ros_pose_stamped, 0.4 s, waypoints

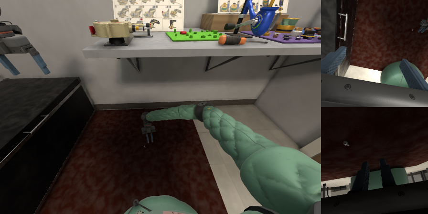R 644 45 70, -73 -12 -67, 16 -99 0, 22. L 603 498 713, 0 0 -100, 0 -100 0, 110. Base. Head -4 41. Camera 131 -4 902, 75 -5 -66, -7 -100 0
right_pose: {position: {x: 0.6444, y: 0.0454, z: 0.0701}, orientation: {x: 0.911, y: 0.073, z: -0.406, w: 0.032}}
right_gripper: {position: 0.0220}
left_pose: {position: {x: 0.6031, y: 0.4981, z: 0.7130}, orientation: {x: -1.000, y: 0.000, z: 0.000, w: 0.000}}
left_gripper: {position: 0.1100}
base: {forward: 0.0000, left: 0.0000, turn_left: 0.000}
head: {pan: -0.070, tilt: 0.724}

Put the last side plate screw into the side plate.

right_pose: {position: {x: 0.6411, y: 0.0949, z: 0.0401}, orientation: {x: 0.910, y: 0.082, z: -0.405, w: 0.036}}
left_pose: {position: {x: 0.6037, y: 0.4982, z: 0.7128}, orientation: {x: -1.000, y: 0.000, z: 0.001, w: 0.001}}
base: {forward: 0.0000, left: -0.0002, turn_left: -0.001}
